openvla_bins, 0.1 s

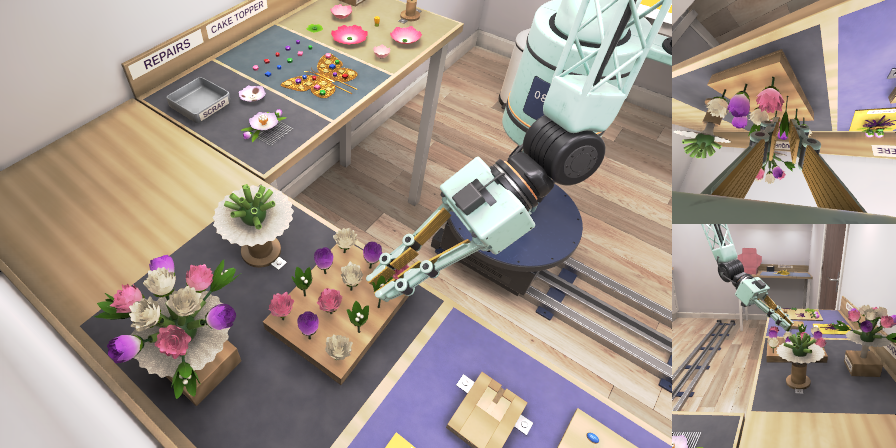R 83 96 795, -75 62 24, 39 70 -59, 19. Camera 778, -1 -64 -77

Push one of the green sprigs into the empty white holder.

124 117 118 125 130 128 23
